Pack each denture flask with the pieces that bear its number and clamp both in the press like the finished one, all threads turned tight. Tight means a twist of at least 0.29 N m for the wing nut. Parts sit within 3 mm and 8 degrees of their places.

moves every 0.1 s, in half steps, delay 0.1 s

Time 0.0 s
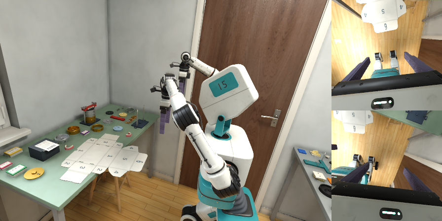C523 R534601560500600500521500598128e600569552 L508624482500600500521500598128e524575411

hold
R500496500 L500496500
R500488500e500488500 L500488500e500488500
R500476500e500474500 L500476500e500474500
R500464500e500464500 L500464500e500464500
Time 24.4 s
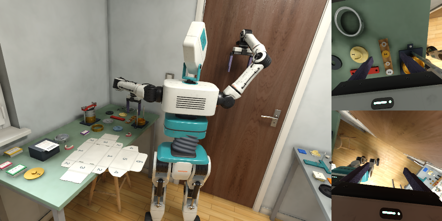C523 R640558601500600500600500500128e645526536 L439683652500600500593500464104e423595581

L496518502
L498520500500500500460
L498520500500500500474
L500518502
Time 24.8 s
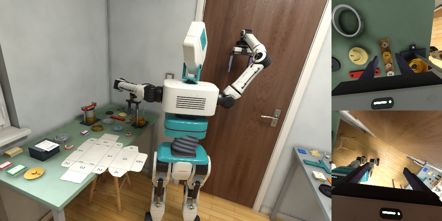C523 R640558601500600500600500500128e645526536 L438687652500600500593500464064e424597582

L500516500
L500516500
L500516500
L500510500
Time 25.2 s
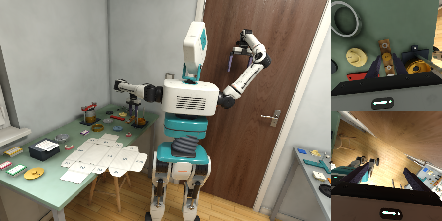C523 R640558601500600500600500500128e645526536 L438690652500600500593500464044e425599582

hold
hold
L500500500500500500485
hold
hold
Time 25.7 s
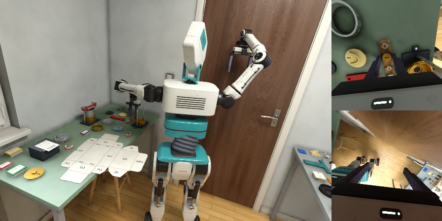C523 R640558601500600500600500500128e645526536 L438691652500600500593500464044e425599582

hold
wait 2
L500498500500502500495
L500488500500514500500
L500480500500528500500e498484500
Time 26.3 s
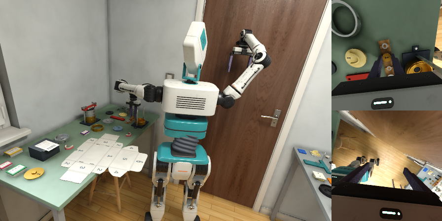C523 R640558601500600500600500500128e645526536 L438690652500600500592500460033e425598582

L502480498500544500500
L504484498500558500500
L504486496500562500500
L503488494500564500500
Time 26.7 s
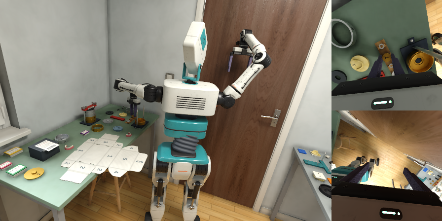C523 R640558601500600500600500500128e645526536 L439687652500600500573500432033e424596581

L505490491500564500500
L507492491500564500500
L507492491500564500500e496492496
L507492491500564500500e495492494
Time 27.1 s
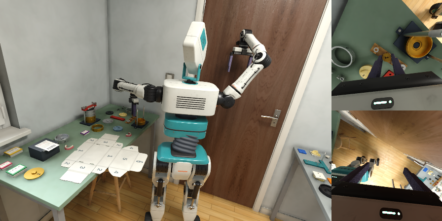C523 R640558601500600500600500500128e645527536 L440685650500600500532500405033e422595580

L507492489500562500500e496492496
L507494489500562500500
L507494489500564500500
L509494489498564500500
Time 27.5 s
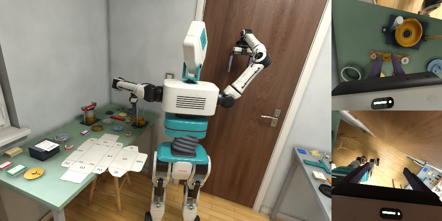C523 R640558601500600500600500500128e646526535 L442683648500600500478500402033e421594578

L507496491498564500500
L507496491500564498500
L509496489500564498500
L509496487500564500500
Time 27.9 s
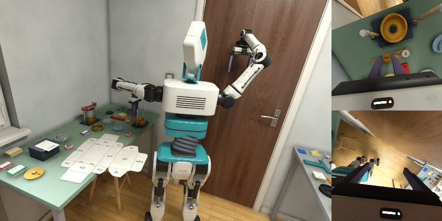C523 R640558601500600500600500500128e646526535 L443682646500600500440500420033e420595577

L509496489500564500500e495492494
L507496489500564500500e495490494
L507496489500564500500
L509498489500562500500
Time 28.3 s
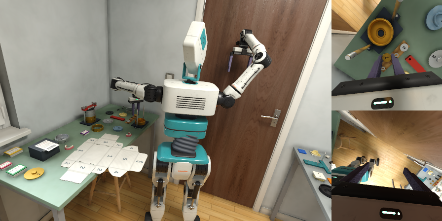C523 R640558601500600500600500499128e645527536 L445681643500600500409500458033e419594576

L509498491500562500500
L509498489498564500500
L510496485498560498500
L518496476500552498500
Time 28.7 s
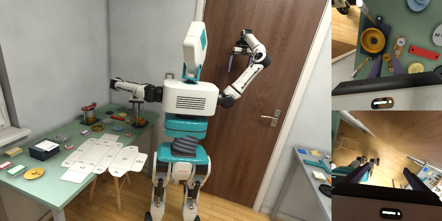C523 R640558601500600500600500500128e645526536 L447681641499600499400499505033e418594574

L535498454500532500500e486492479
L550498437e486490477
L544504443
L530510459
